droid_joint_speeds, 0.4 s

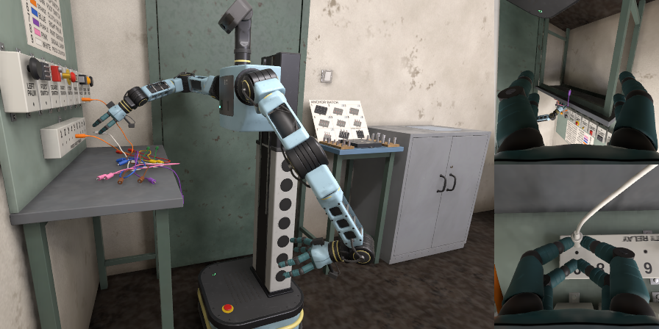R joints 112 69 -124 112 45 -43 -22, 604 -316 948, 78 -1 -63, 2 100 1, 6, tips 18 -10 128, 19 12 129, -19 6 127, -19 -4 127. L joints -14 50 -118 42 66 98 -97, 2 365 605, 64 -67 -39, 68 72 -12, 112, tips 19 66 131, 19 -66 131, -19 -66 131, -19 66 131. Torso joints 641. Base. Camera 420 1070 1101, -34 -91 -24, -94 34 2

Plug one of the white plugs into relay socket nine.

[-0.09, -0.05, 0.06, -0.07, -0.26, 0.06, 0.21, 1.00, 0.000, 0.000, 0.000, 0.000, 0.000, 0.000, 0.000, 0.000, 0.000, 0.000, 0.000, 0.000, 0.00, 0.00, 0.00, 0.00, 0.00, 0.00, 0.00, 0.00, 0.000, 0.000, 0.000, 0.000, 0.000, 0.000, 0.000, 0.000, 0.000, 0.000, 0.000, 0.000, 0.000, 0.000, 0.000, 0.000]
